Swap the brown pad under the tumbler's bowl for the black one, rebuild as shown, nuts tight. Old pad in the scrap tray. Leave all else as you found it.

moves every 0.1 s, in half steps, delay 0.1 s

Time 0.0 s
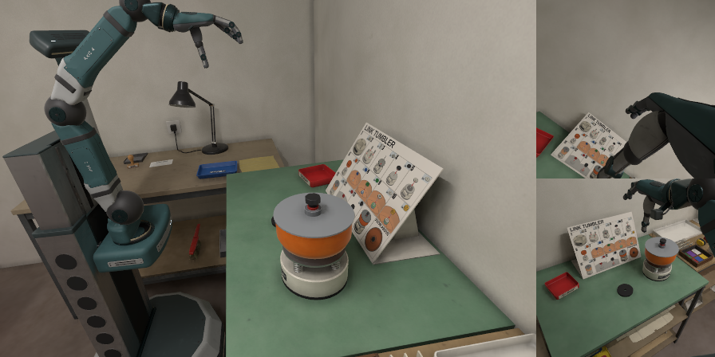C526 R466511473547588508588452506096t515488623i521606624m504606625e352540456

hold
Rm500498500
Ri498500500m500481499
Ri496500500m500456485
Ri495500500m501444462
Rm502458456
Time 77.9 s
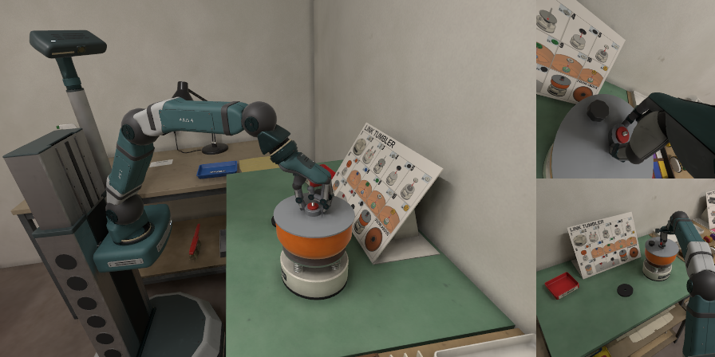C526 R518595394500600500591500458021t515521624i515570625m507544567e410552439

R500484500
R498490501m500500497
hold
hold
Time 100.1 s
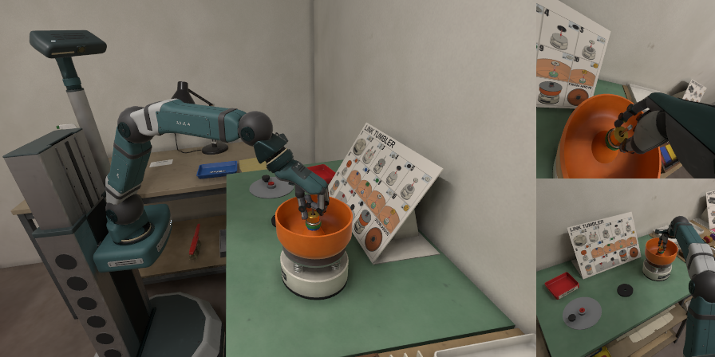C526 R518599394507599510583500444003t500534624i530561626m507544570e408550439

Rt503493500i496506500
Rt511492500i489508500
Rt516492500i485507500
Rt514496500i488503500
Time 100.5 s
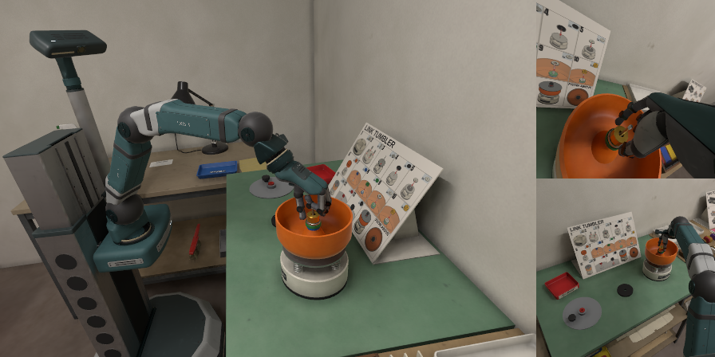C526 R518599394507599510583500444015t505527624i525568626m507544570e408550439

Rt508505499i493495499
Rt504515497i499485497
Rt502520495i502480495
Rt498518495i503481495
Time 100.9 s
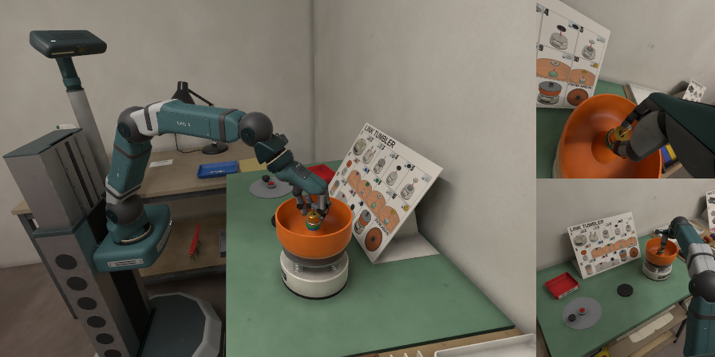C526 R518599394507599510583500444013t516528624i515567625m507544570e408550439

Rt497517496i503481495
Rt497518495
Rt498519495i504481494
Rt499520495i504480493
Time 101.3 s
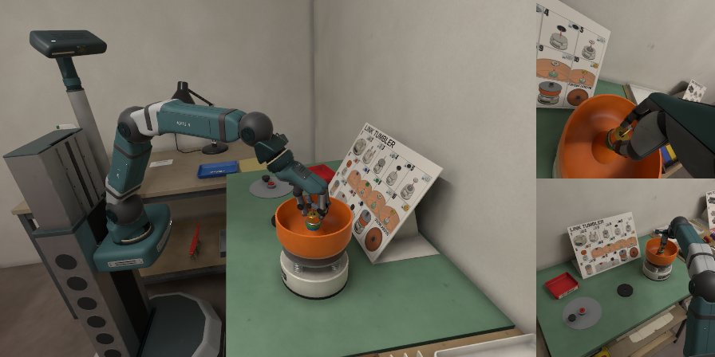C526 R518599394507599510583500444012t512528624i517566626m507544570e408550439

Rt499521496i503480494
Rt501521496i500480494
Rt503521497i499480494
Ri498480494
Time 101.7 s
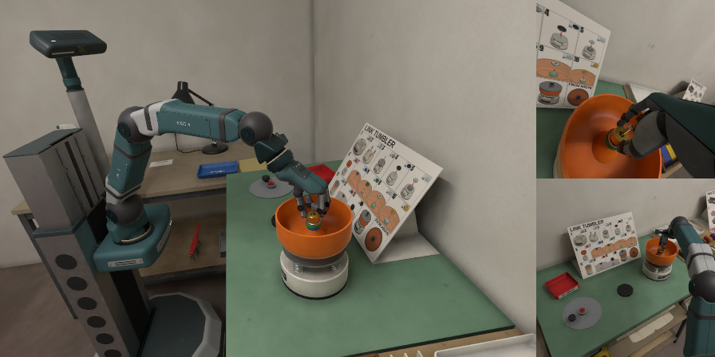C526 R518599394507599510583500444007t504532624i526564626m507544570e408550439

Rt497501500i504497499
Rt495498500i504501500
Rt496496500i503502500
Rt501494500i499505500
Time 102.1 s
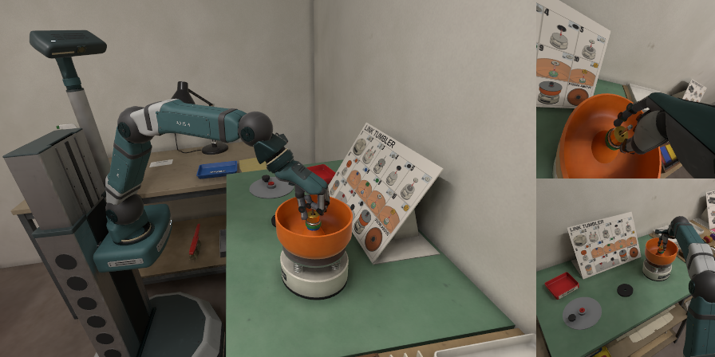C526 R518599394507599510583500444005t498533624i532562626m507544570e408550439

Rt508492500i492508500
Rt515492500i486508500
Rt515494500i485505500
Rt510501499i490498499
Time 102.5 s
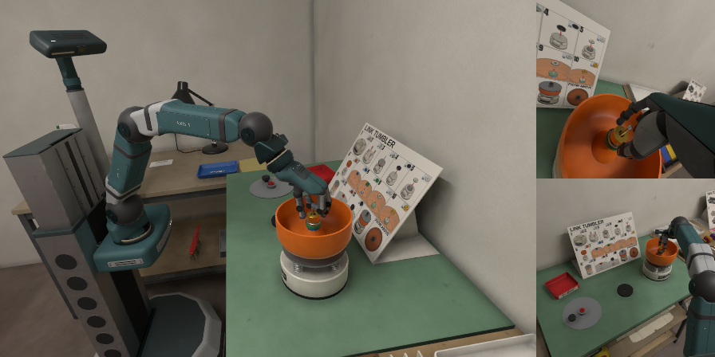C526 R518599394507599510583500444017t508525625i522570626m507544570e408550439

Rt505511498i497488498
Rt502519496i501481496
Rt498518496i503480495
hold
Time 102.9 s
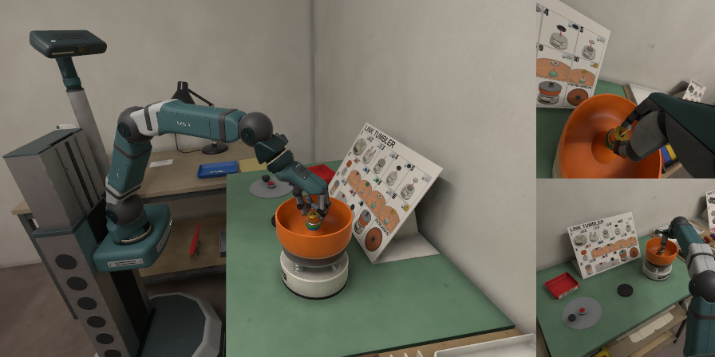C526 R518599394507599510583500444013t515528624i515567626m507544570e408550439

Rt497518495i504481494
Rt498519495i504481494
Rt499520495i504480493
Rt500520496i503480494
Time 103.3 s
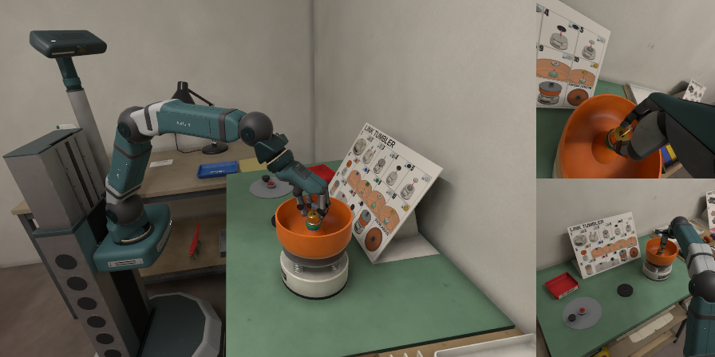C526 R518599394507599510583500444011t509529624i519566626m507544570e408550439

Rt501521496i502479494
hold
Rt504520497i498480494
Rt497502500i503497499
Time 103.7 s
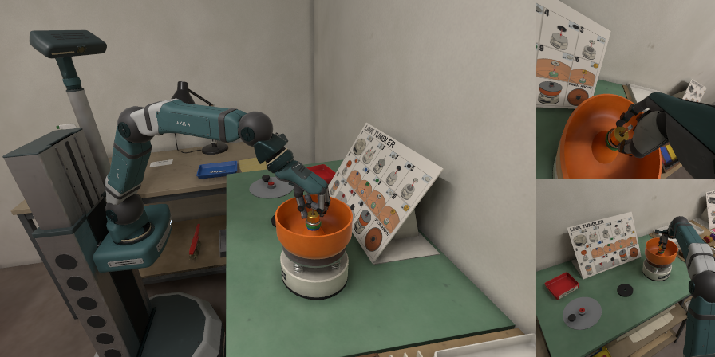C526 R518599394507599510583500444005t502534624i527563626m507544570e408550439

Rt496499500i504499499
Rt496497500i505501499
Rt499496500i501503500
Rt505493500i495506500
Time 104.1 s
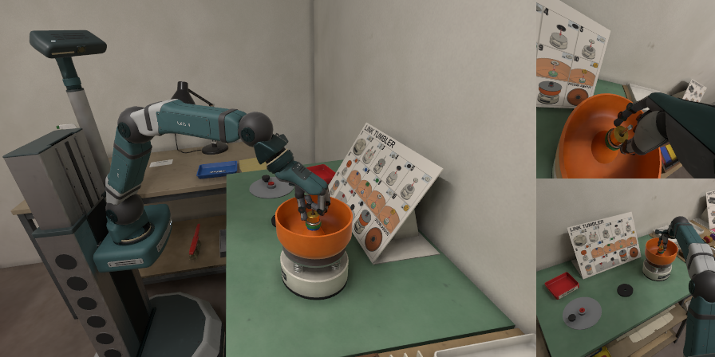C526 R518599394507599510583500444006t498532624i532562625m507544570e408550439

Rt513491500i488508500
Rt516492500i485507500
Rt512497500i488502500
Rt507507499i495492499
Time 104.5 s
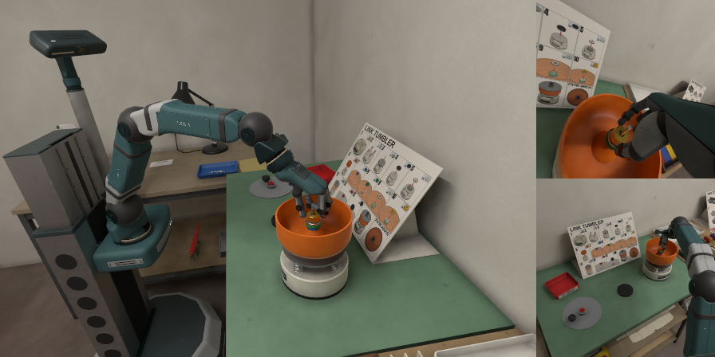C526 R518599394507599510583500444019t512524624i519571626m507544570e408550439

Rt503517497i500483497
Rt502520495i502480495
Rt498518496
Ri503481494
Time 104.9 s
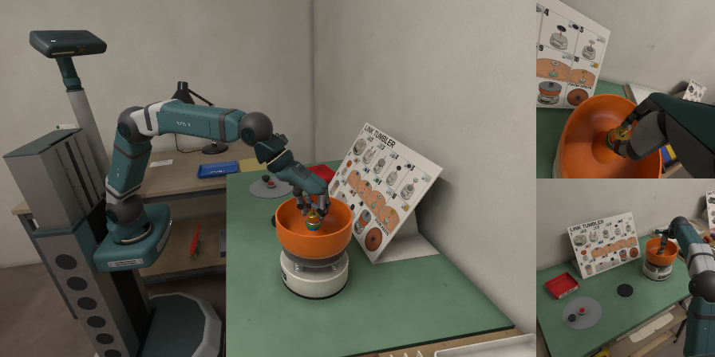C526 R518599394507599510583500444013t514528624i516567626m507544570e408550439

Rt498518495i504481494
Rt498519495i504480494
Rt498520495i503480494
Rt499521496i502479494
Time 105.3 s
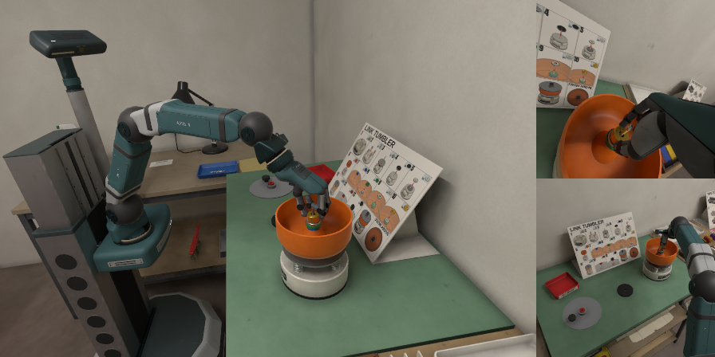C526 R518599394507599510583500444011t509529624i521566626m507544570e408550439

Rt501522496i502479494
Rt502522496i500479494
Ri497480493
Rt496501500i503498499
